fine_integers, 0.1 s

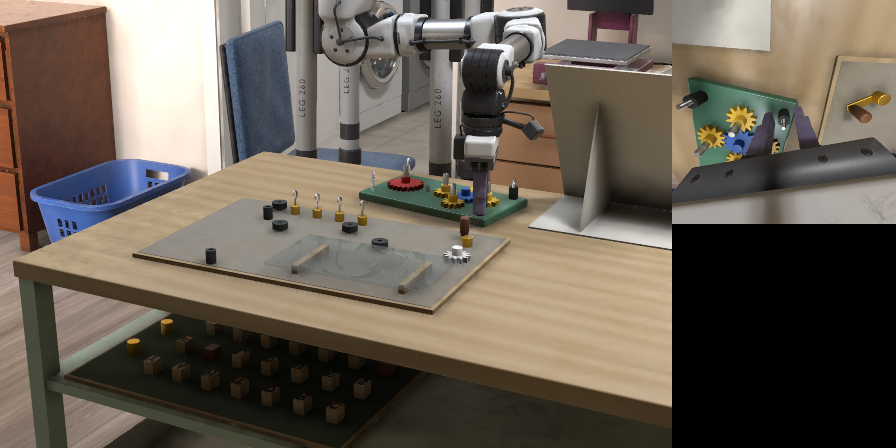R 650 378 37, 1 0 -100, 99 17 1, 28. Base. Camera 2374 797 604, -88 -34 -32, -36 93 -1
65037,37803,3674,20285,23972,99,2817,0,0,0

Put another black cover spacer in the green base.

65037,37803,4324,20283,23972,87,2817,6,2,0
